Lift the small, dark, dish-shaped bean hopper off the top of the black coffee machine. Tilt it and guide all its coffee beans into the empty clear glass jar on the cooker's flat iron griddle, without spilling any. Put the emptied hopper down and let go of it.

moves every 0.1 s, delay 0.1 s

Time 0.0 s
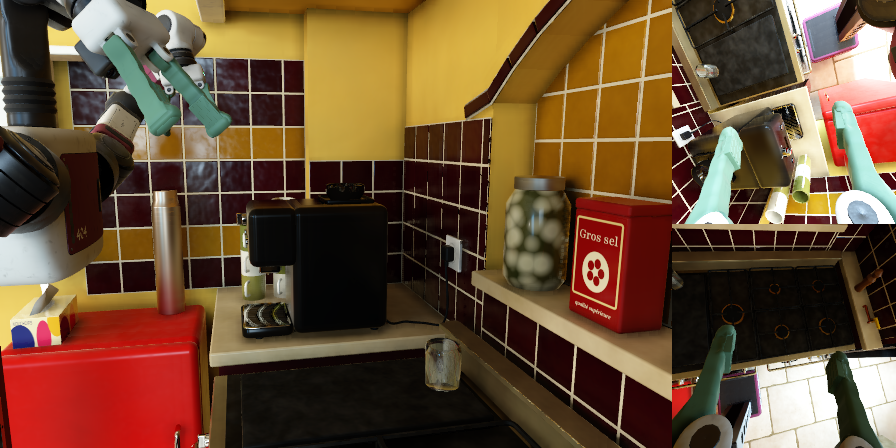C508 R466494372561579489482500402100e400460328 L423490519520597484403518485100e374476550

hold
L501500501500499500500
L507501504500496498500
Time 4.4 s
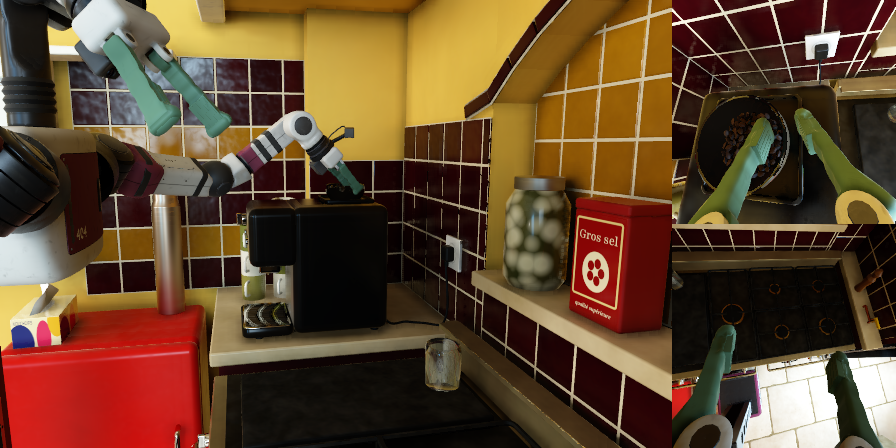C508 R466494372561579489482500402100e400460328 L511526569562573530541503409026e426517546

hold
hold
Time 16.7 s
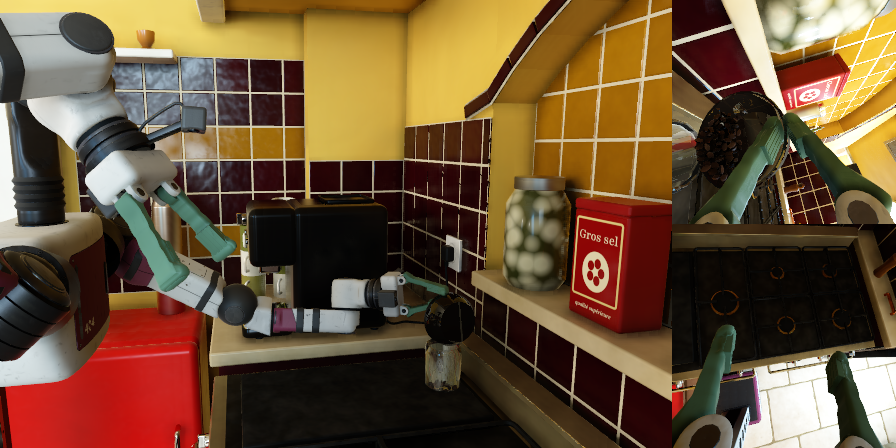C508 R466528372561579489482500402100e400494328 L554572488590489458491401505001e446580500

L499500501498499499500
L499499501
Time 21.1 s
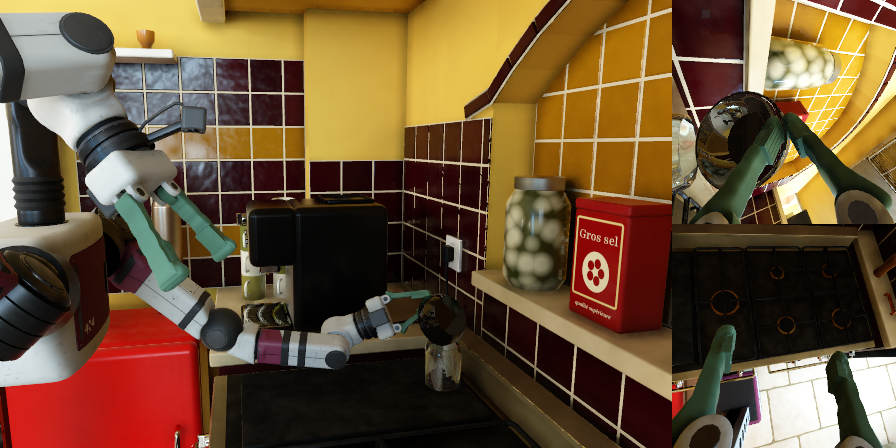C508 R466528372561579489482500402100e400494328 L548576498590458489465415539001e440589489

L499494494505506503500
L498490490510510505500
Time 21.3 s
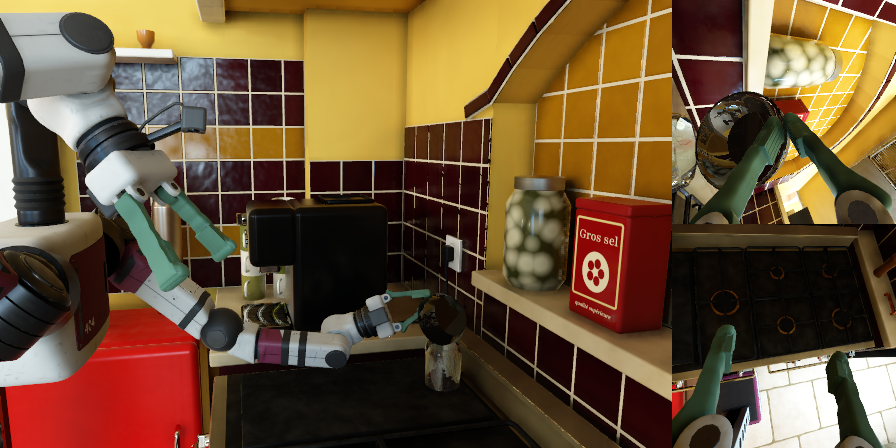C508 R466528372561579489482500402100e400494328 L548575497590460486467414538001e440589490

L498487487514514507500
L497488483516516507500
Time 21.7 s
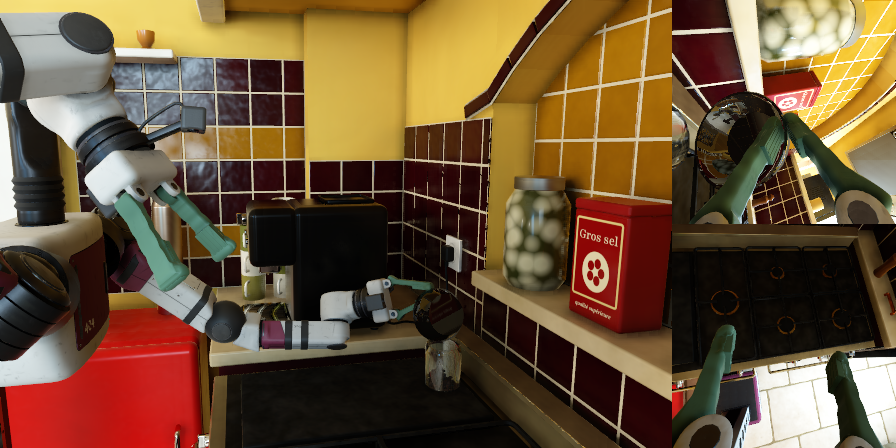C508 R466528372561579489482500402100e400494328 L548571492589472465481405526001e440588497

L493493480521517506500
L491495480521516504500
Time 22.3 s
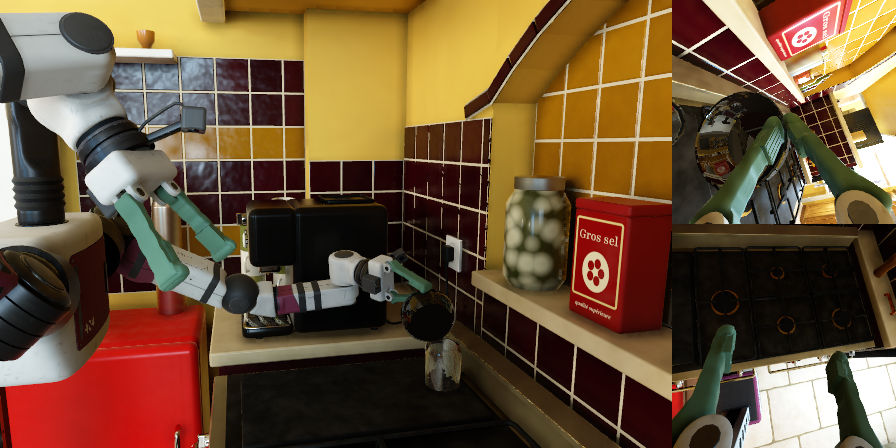C508 R466528372561579489482500402100e400494328 L542568478570509429493402480001e446576508

L487507483523513498500
L486509485523513497500
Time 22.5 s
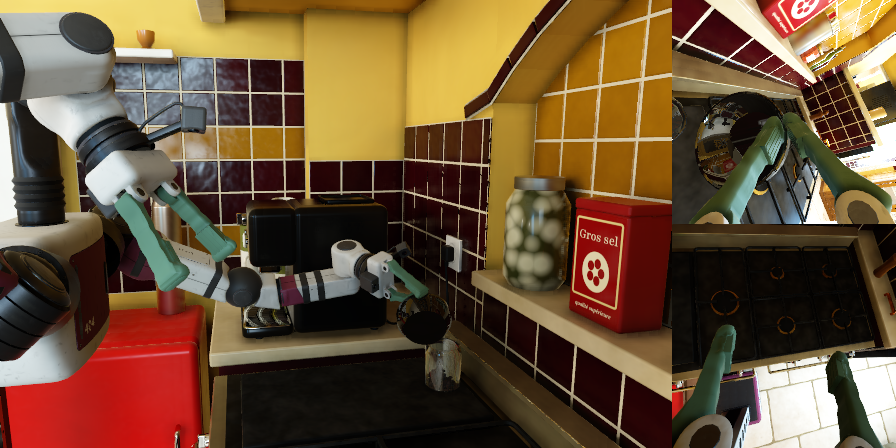C508 R466528372561579489482500402100e400494328 L539569474562521425489407465001e448573509

L485512486523512496500
L485515487523511495500
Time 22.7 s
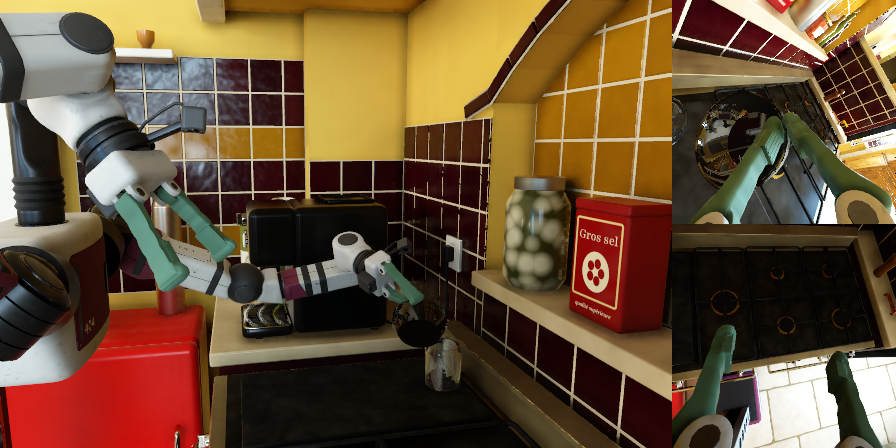C508 R466528372561579489482500402100e400494328 L536572471556533424483415450001e449571509

L485518488522510494500
L485521490523510494500
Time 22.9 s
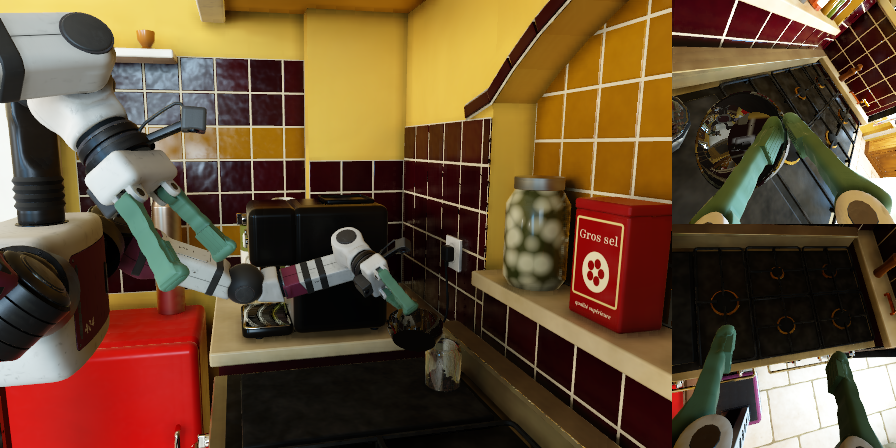C508 R466528372561579489482500402100e400494328 L533575468552544427475426438001e449571508

L485523492523509493500
L485526494523508491500
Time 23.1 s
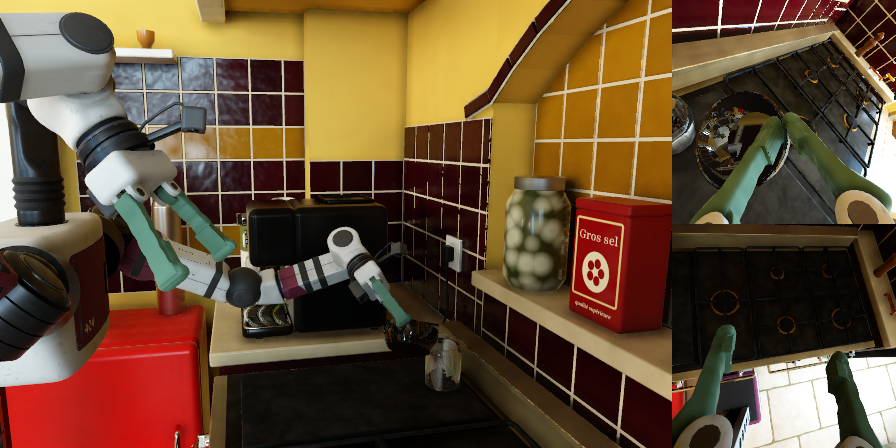C508 R466528372561579489482500402100e400494328 L530580466549554432467439428001e448573507

L486529495523507491500
L487532496523506490500
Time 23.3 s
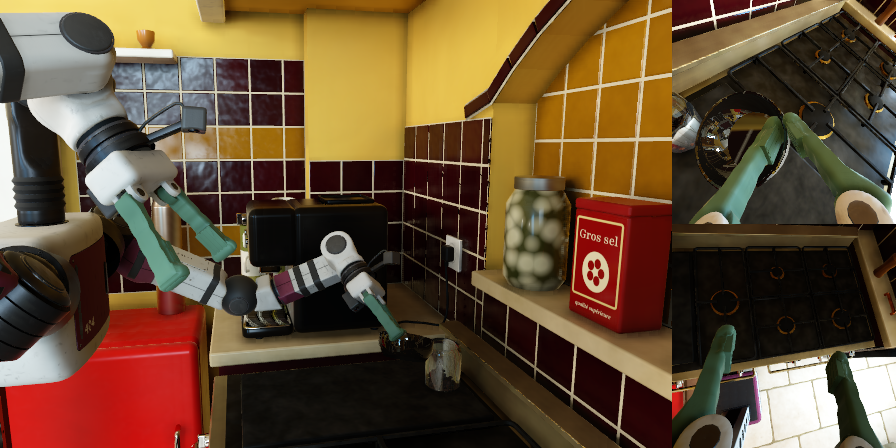C508 R466528372561579489482500402100e400494328 L527585465549560437460451422001e446577506

L488534498522505490500
L489536501521504490500
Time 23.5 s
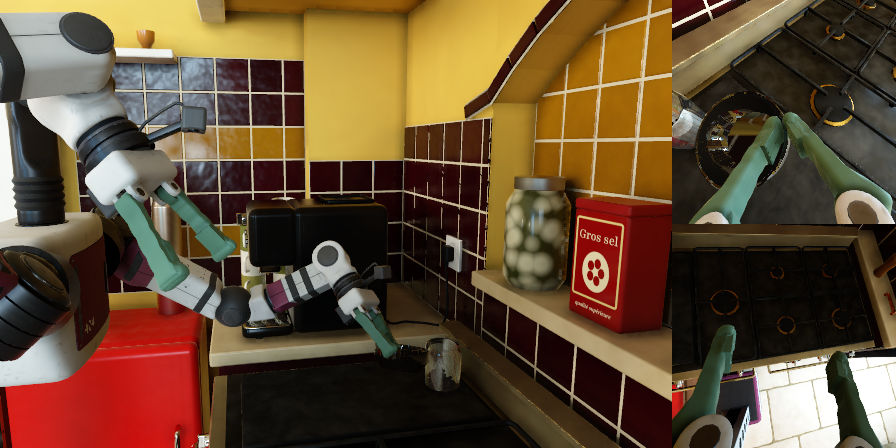C508 R466528372561579489482500402100e400494328 L524594464553568449452474416001e444582503

L490536502520503491500
L493532502515502493500
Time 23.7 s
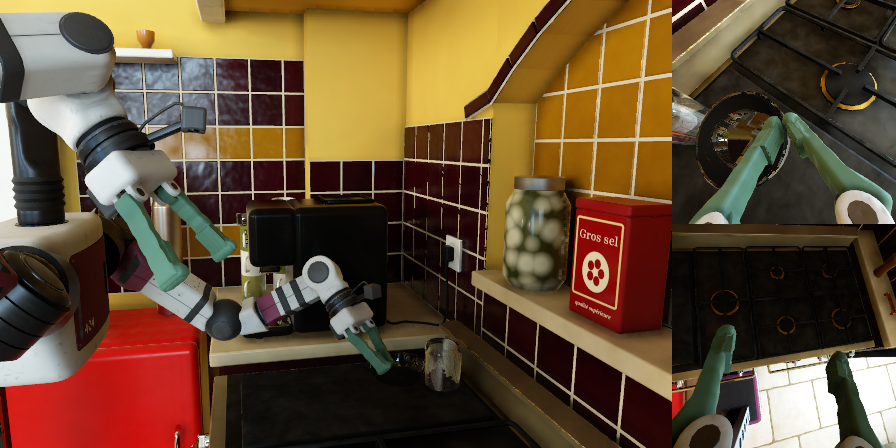C508 R466528371561579489482500402100e400494328 L522602464557571458449491415001e439588500

L496526501509501496500
L498519501504500498500
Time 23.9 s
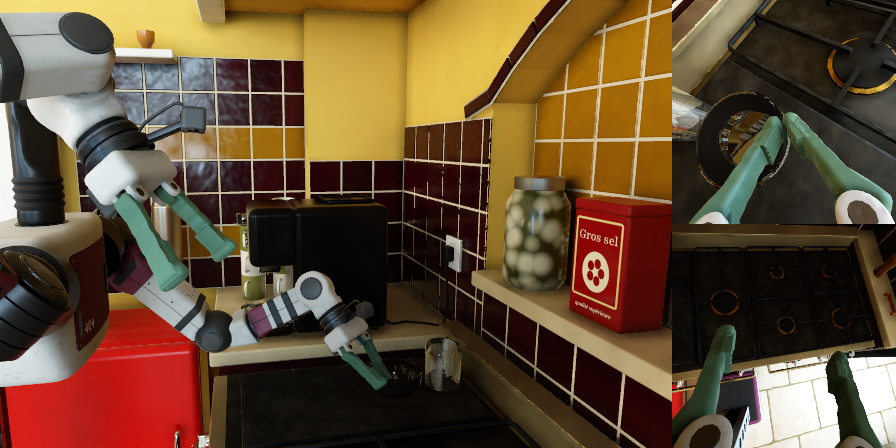C508 R466528371561579489482500402100e400494328 L520609465559572465447502415001e435593497

L500513500
L500508500
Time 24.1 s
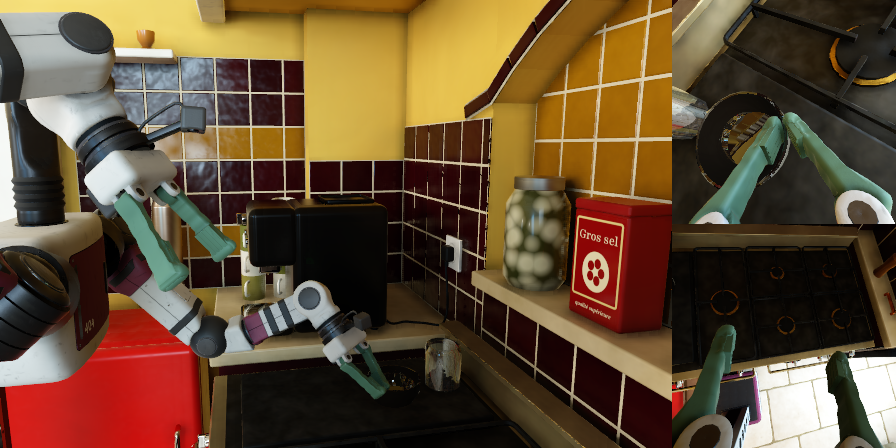C508 R466528371561579489482500402100e400494328 L520612465560572466447504415001e433596495

L500504500
hold
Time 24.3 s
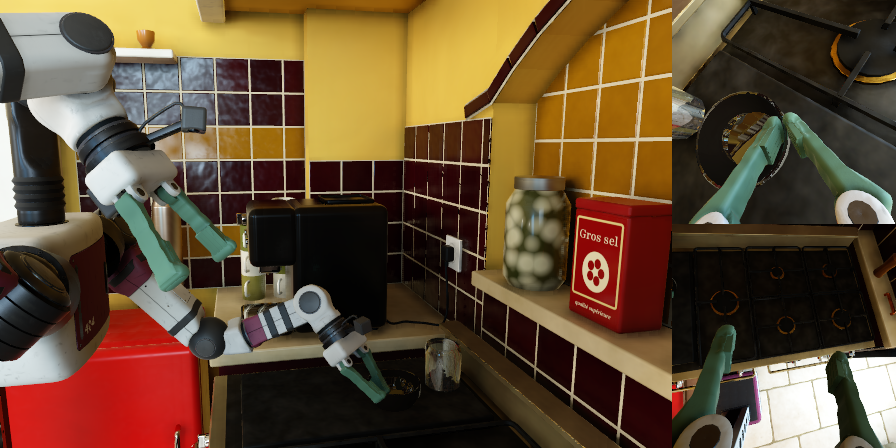C508 R466528372561579489482500402100e400494328 L520614465560572466448504415001e432596495

hold
hold
L500501500500500500524
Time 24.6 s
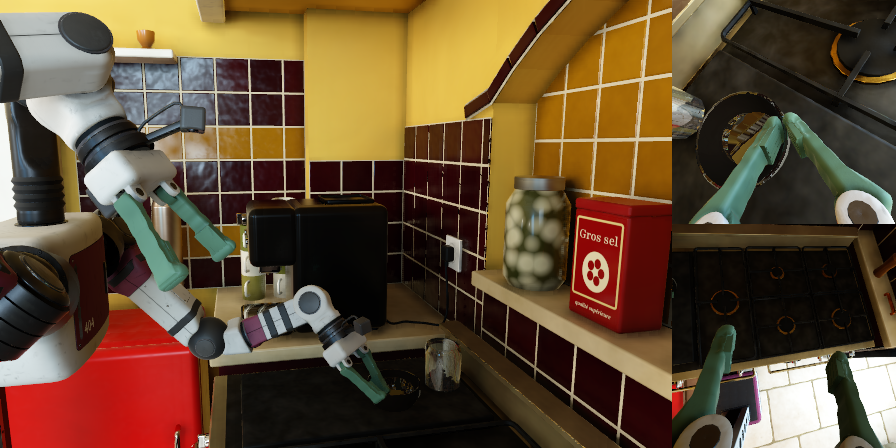C508 R466528372561579489482500402100e400494328 L520614465560572466448504415001e432596495

hold
hold
hold
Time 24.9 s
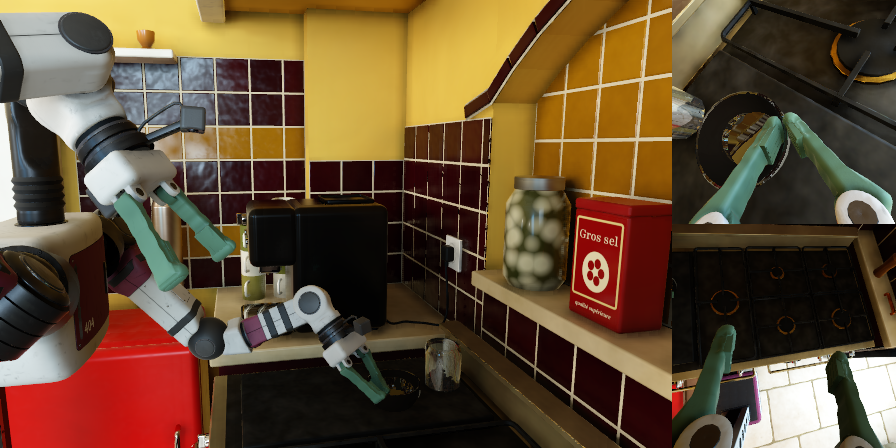C508 R465528372561579489482500402100e400494328 L520614465560572467448504415001e432596495

L500500500
hold
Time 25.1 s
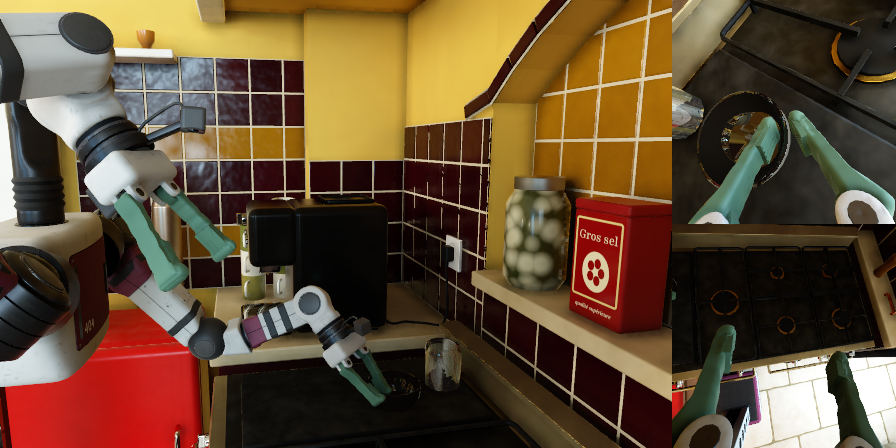C508 R466528372561579489482500402100e400494328 L520614465560572467448504415017e432596495

hold
hold
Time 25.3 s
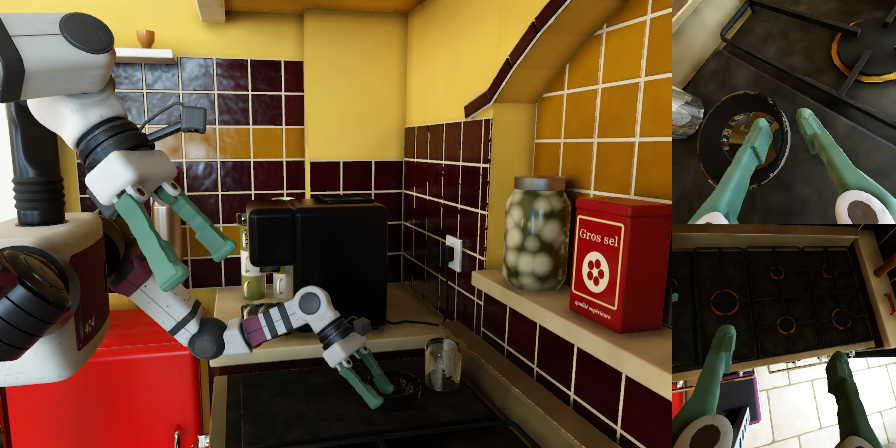C508 R466528372561579489482500402100e400494328 L520614465560572466448504415030e432596495

L500499500
L498496501
L496491502
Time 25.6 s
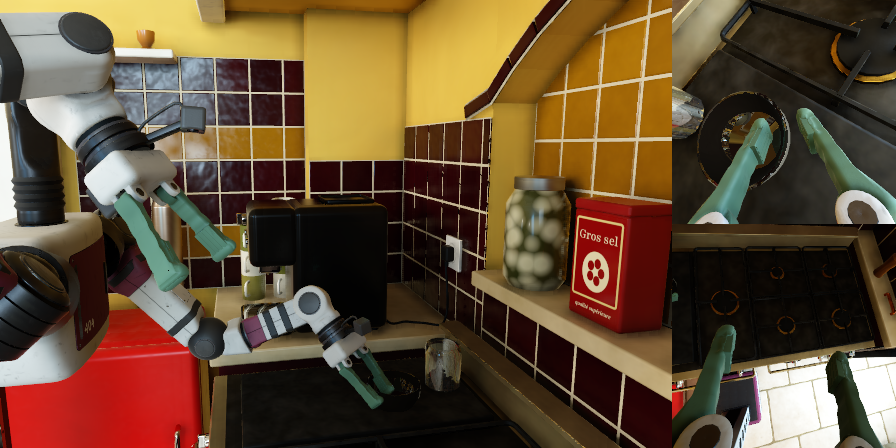C508 R466528372561579489482500402100e400494328 L520614465560572466448504415030e432596495

L493485504
L491477506500500500540
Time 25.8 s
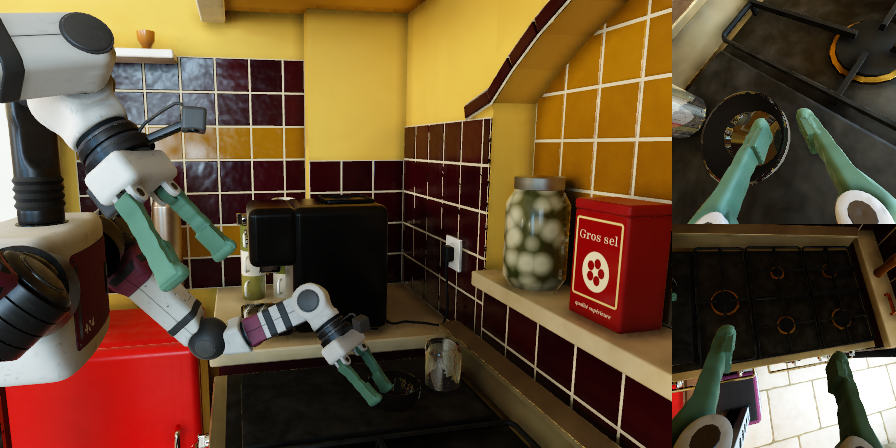C508 R466528372561579489482500402100e400494328 L519612465560572466448504415030e432596495

L490470507
L489465506
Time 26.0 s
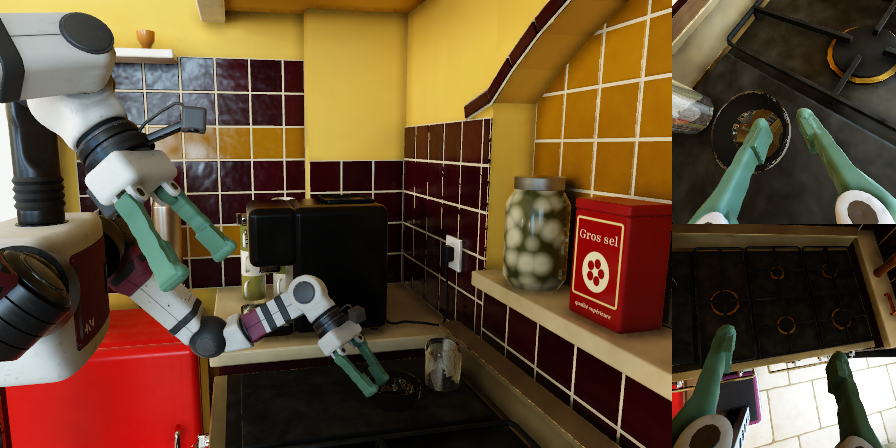C508 R466528371561579489482500402100e400494328 L517607466561572467448505415030e432596497

L490463505
L492463504
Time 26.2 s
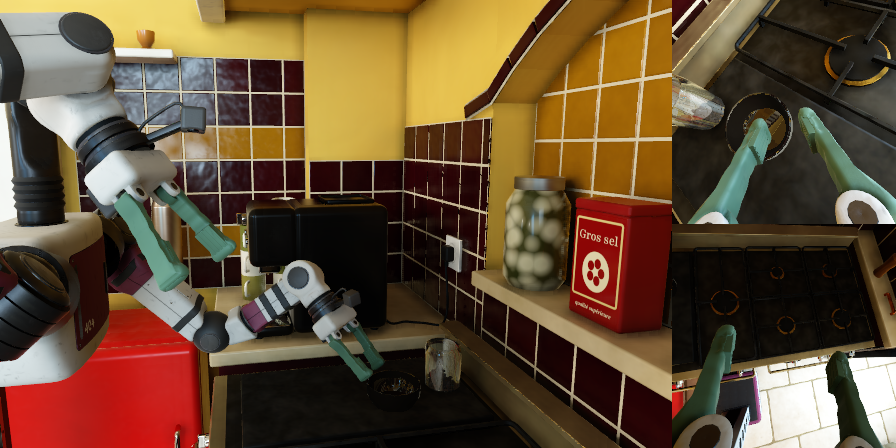C508 R466528372561579489482500402100e400494328 L515602467561572467448504415033e434594500

L494471503
L496482502
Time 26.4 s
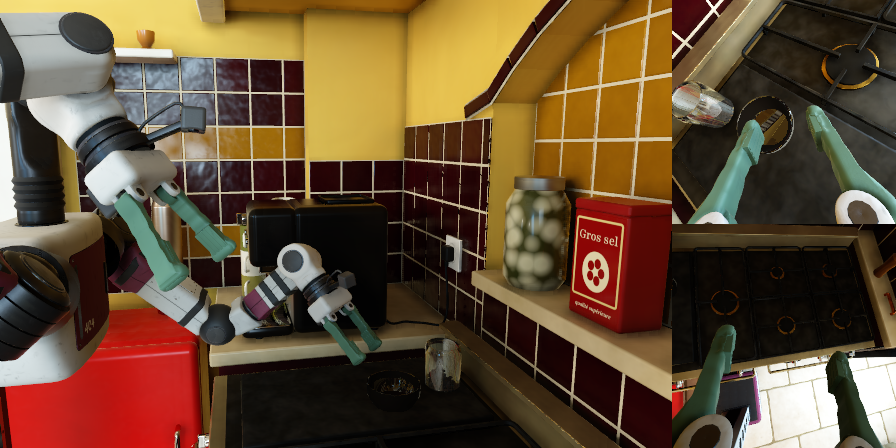C508 R466528372561579489482500402100e400494328 L513591469561572467448504415054e437591503

L498491501
hold
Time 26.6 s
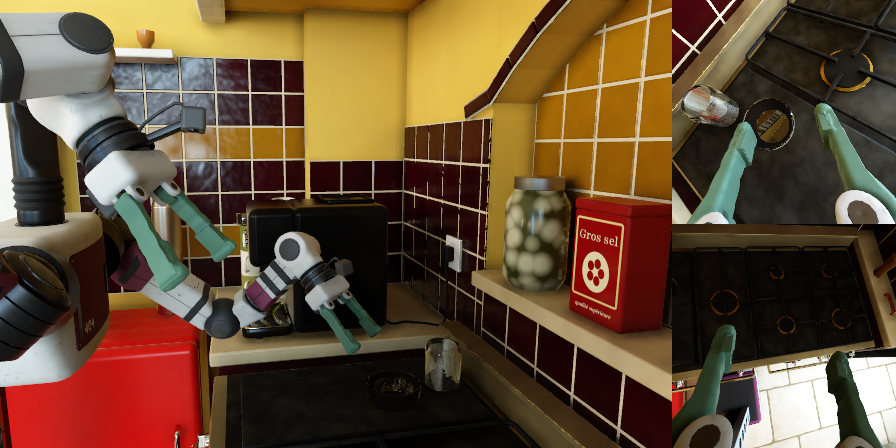C508 R466528372561579489482500402100e400494328 L512587469561572467448504415070e438588504

hold
hold
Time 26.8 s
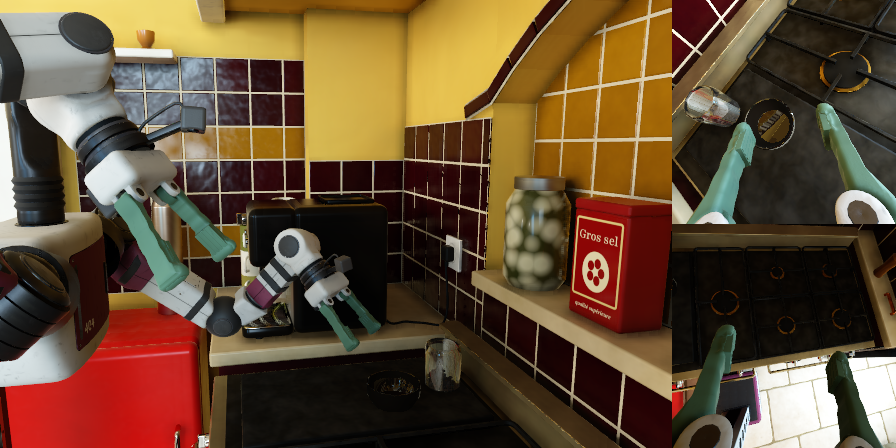C508 R466528372561579489482500402100e400494328 L512586469560572466448504415070e438588504

hold
hold
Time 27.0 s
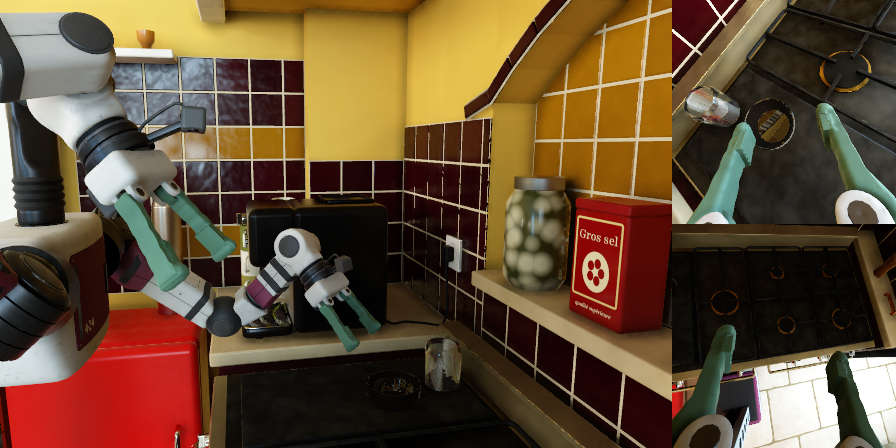C508 R466528372561579489482500402100e400494328 L512586469560572466448504415070e438588504

hold
hold
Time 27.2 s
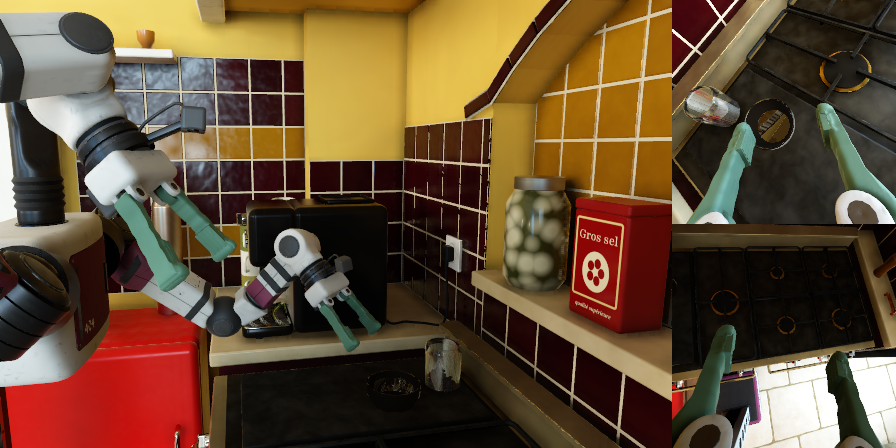C508 R466528372561579489482500402100e400494328 L512586469560572466448504415070e438588504

hold
hold
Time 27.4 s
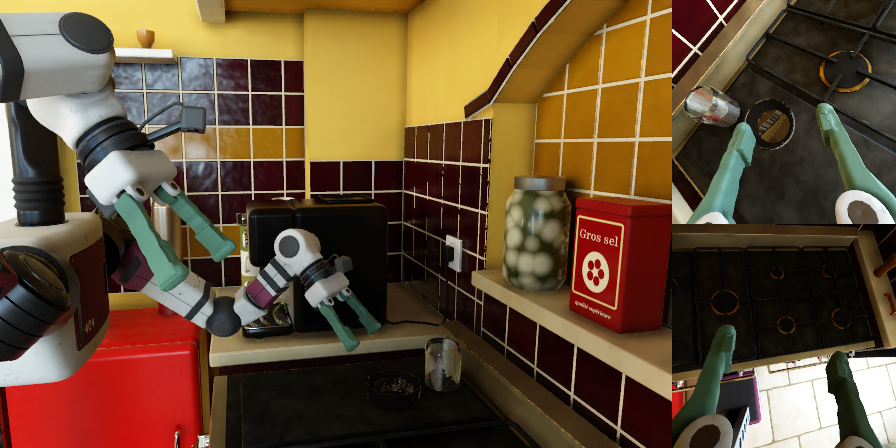C508 R466528372561579489482500402100e400494328 L512586469560572466448504415070e438588504

done
